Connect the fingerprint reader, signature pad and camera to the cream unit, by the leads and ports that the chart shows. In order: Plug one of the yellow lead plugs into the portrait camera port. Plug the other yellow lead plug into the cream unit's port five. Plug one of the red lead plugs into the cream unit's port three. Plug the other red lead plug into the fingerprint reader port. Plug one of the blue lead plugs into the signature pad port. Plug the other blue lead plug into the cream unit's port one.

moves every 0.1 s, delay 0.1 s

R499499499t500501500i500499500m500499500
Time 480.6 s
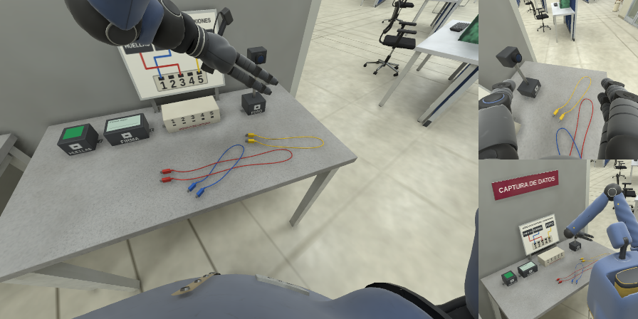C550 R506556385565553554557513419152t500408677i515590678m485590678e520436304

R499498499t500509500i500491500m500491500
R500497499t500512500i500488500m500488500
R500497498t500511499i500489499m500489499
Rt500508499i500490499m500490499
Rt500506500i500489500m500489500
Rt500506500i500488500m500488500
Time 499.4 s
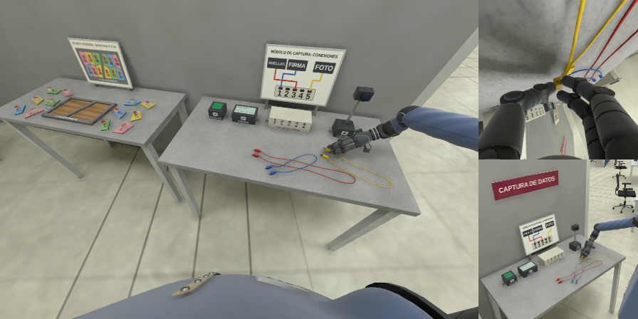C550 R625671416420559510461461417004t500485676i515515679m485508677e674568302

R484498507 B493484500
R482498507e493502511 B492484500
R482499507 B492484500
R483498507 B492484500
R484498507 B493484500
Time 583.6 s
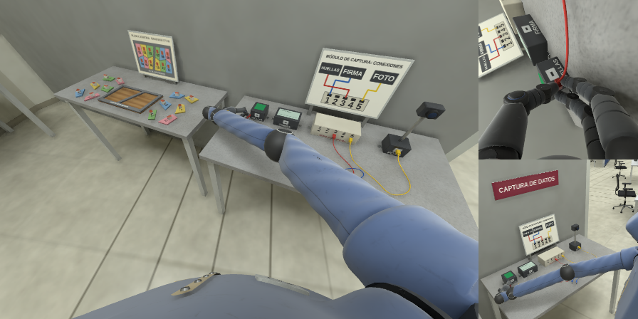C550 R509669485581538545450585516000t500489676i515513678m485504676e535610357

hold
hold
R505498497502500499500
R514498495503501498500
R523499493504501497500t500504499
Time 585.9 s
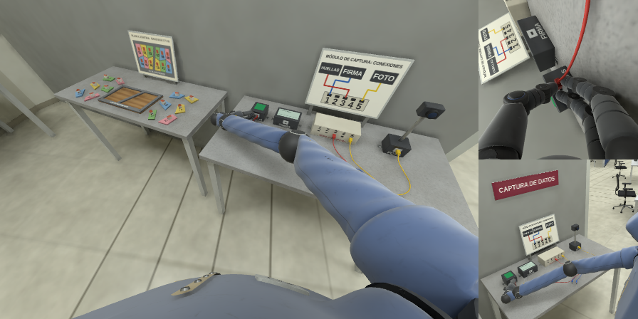C550 R521670483582530548456587522000t500488677i515513678m485507676e549612357

R498500501499499499500
R500499502
R501498502
R502498502
R502498503499500500500
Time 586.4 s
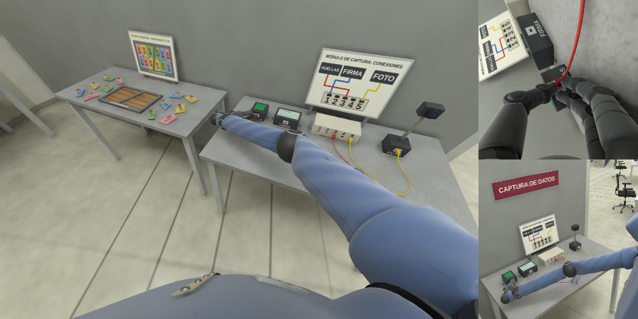C550 R520671485582530548457588520000t500488677i515513678m485507676e546612357

R503499505t500504498
R504499505499499501500t500505498i500493498m500499500
R506499506t500506498m500498500
R507499506500500500500i500492497m500497499
R506499505t500507497i500490496
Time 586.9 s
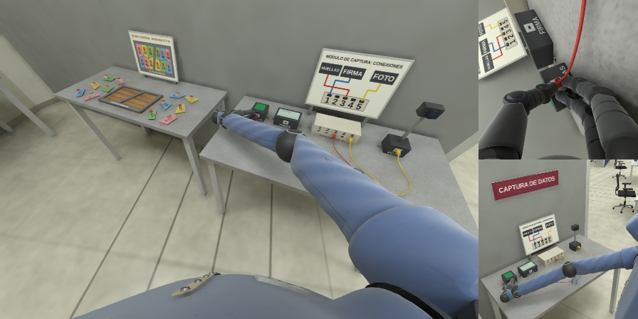C550 R522671488582531548456588519000t500489676i515514678m485505676e546611358

R504498503t500508496i500488495m500498499
R504498503t500508497m500499500
hold
hold
R500498498
R497498493501500499500
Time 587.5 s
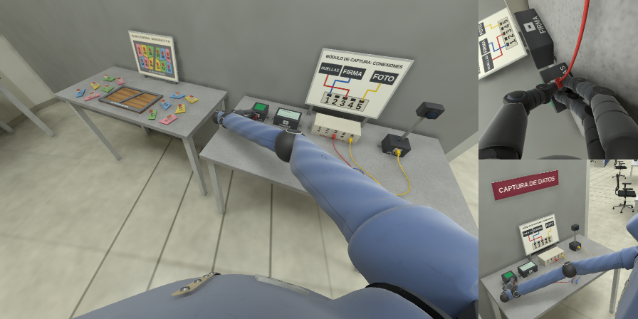C550 R522671488582531548456588518000t500489676i515514678m485504675e545611358

R495498489
R493498488501500500500
R495497493501500500500
hold
hold
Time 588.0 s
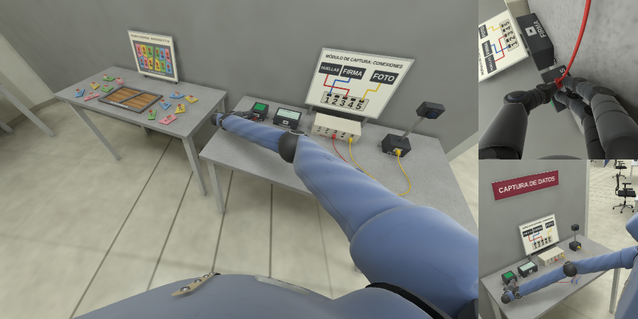C550 R520671484582530549456588520000t500489677i515514678m485504676e548612357

hold
hold
R500498498
hold
hold
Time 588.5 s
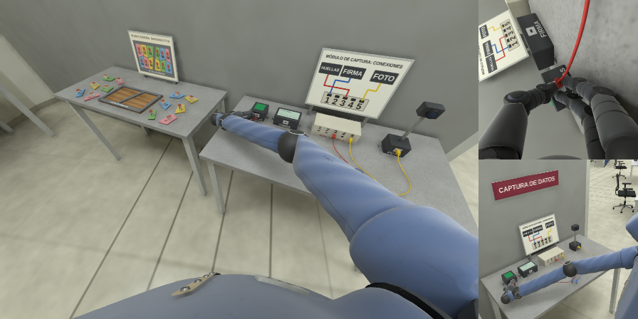C550 R520671484582530549457588520000t500489677i515514678m485504676e548612357

R502496499502498499500
R505494498503496499500
R507494498503496499500
R506496498502497499500
hold
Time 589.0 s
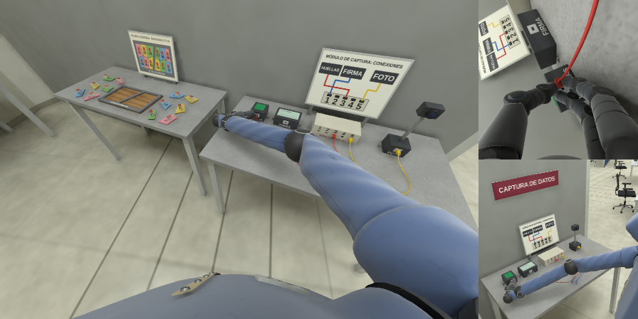C550 R522669484580527553457588521000t500489677i515514678m485504676e554611358

R500498499
hold
hold
hold
hold
hold
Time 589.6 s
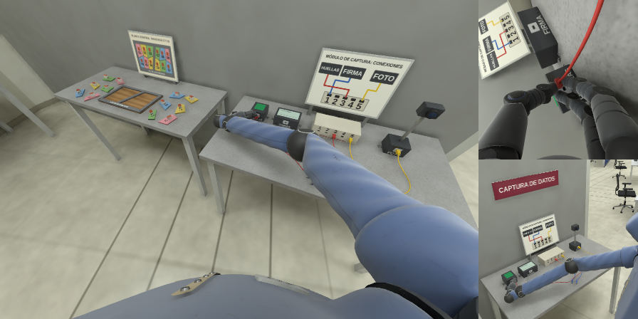C550 R523669484580526554457588521000t500489677i515514678m485504676e556611358

hold
R497500500501500500500
R496501501
R495501502
R496501503
R498500503
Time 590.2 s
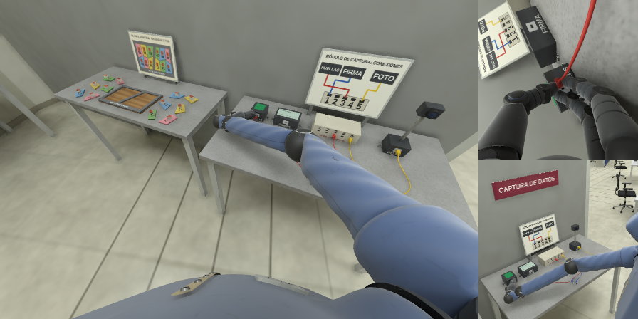C550 R522670485580526554457588522000t500489677i515514678m485504676e554611358

R500499503500499501500
R501498503
R501498502
hold
hold
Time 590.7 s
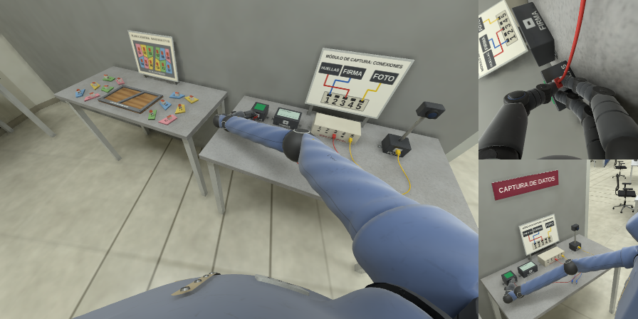C550 R522670487579527555456587521000t500489677i515513678m485504676e552611358

hold
Rt500513494i500485494m500494497
R501498500t500520490i500480491m500489494
R501499501499500500500
R501499501498500501500t500520490i500479491
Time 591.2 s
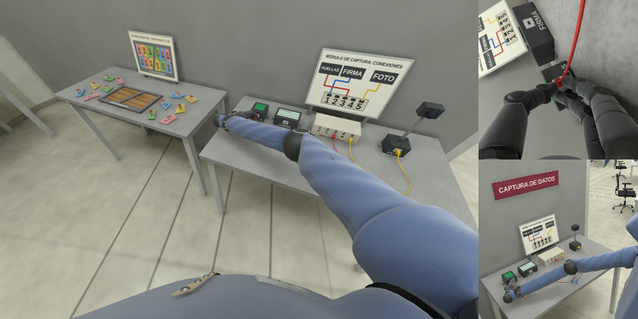C550 R522670487579527555456587521000t500490676i515513678m485502675e552611358

R501500501497500502500
R502501502496500502500m500492496
R502502502496499501500
R502502503496499501500
R504501504
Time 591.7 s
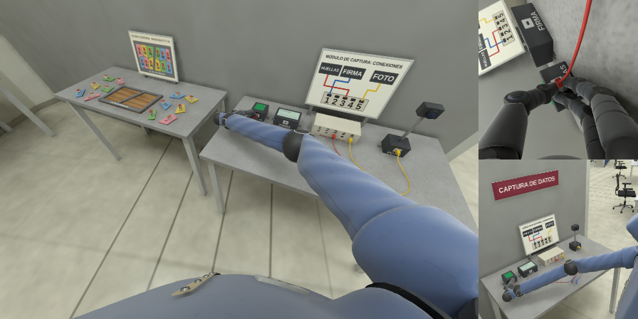C550 R522671488579532553454587516000t500490676i515514678m485501674e552612358

R506501506
R507501507
R508500508t500521489i500480492
R509500508
hold
